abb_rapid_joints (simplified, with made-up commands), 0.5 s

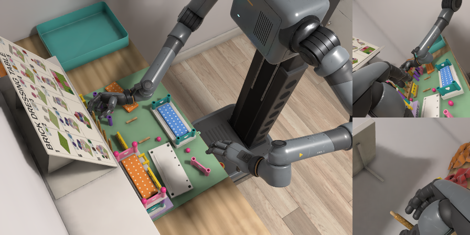R joints 21 14 -35 67 97 38 21, 705 -111 156, 84 54 -2, 54 -84 1, 28, tips 17 25 124, 26 69 124, 6 69 124, -13 40 66. L joints -27 58 18 123 111 -66 -65, 392 310 256, 14 -31 -94, -37 87 -34, 96, tips 17 13 122, 29 -106 123, 6 -107 125, -18 -107 121. Torso joints 778. Base. Camera 860 647 1415, -29 -41 -86, -87 49 6
T_ROB_R: MoveAbsJ [21.2,13.7,-35.4,66.6,96.7,37.7,20.7], v10, fine, tool0;
T_ROB_R: g_MoveTo 28.0;
T_ROB_R: Set_thumb [16.5,24.5,123.5];
T_ROB_R: Set_index [25.5,68.8,124.4];
T_ROB_R: Set_middle [5.6,69.3,124.4];
T_ROB_R: Set_ring [-13.1,39.9,66.3];
T_ROB_L: MoveAbsJ [-26.6,57.9,18.1,122.7,111.0,-65.5,-64.5], v10, fine, tool0;
T_ROB_L: g_MoveTo 96.0;
T_ROB_L: Set_thumb [16.9,12.7,122.0];
T_ROB_L: Set_index [29.1,-106.0,123.5];
T_ROB_L: Set_middle [5.6,-106.9,124.6];
T_ROB_L: Set_ring [-18.0,-107.0,121.0];
Set_torso [778.1];
Set_base [0.0,0.0,0.0];

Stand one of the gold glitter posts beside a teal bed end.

T_ROB_R: MoveAbsJ [22.6,12.9,-35.4,64.7,96.5,37.5,21.2], v20, fine, tool0;
T_ROB_R: g_MoveTo 25.9;
T_ROB_R: Set_thumb [16.6,27.5,123.5];
T_ROB_R: Set_index [25.4,66.9,124.4];
T_ROB_R: Set_middle [5.6,66.8,124.4];
T_ROB_R: Set_ring [-13.1,39.9,66.4];
